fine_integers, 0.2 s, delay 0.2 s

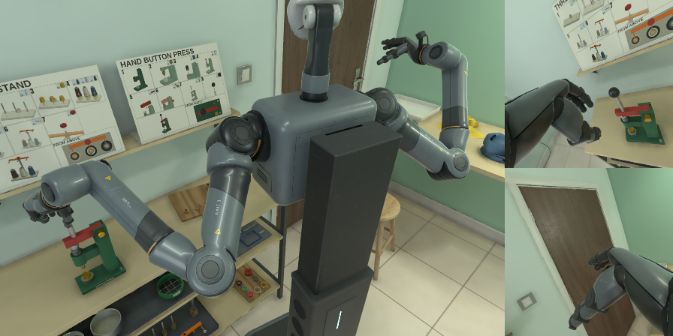R 314 -502 637, 78 46 -42, 59 -75 29, 96, tips 17 -13 122, 29 106 123, 6 107 125, -18 107 121. L 226 641 381, 22 2 -97, -72 -67 -18, 42, tips 17 -18 123, 26 -75 125, 6 -76 125, -13 -40 66. Base. Camera -571 483 946, 75 -38 -54, -46 -89 -1
31449,-50223,63710,-23274,-10618,-16289,9600,1684,-1270,12194,2906,10595,12350,560,10699,12461,-1797,10678,12109,22634,64118,38113,-27566,12227,-2964,4154,1696,-1754,12339,2613,-7544,12471,560,-7572,12455,-1310,-4013,6647,0,0,0

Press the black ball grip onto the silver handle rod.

done
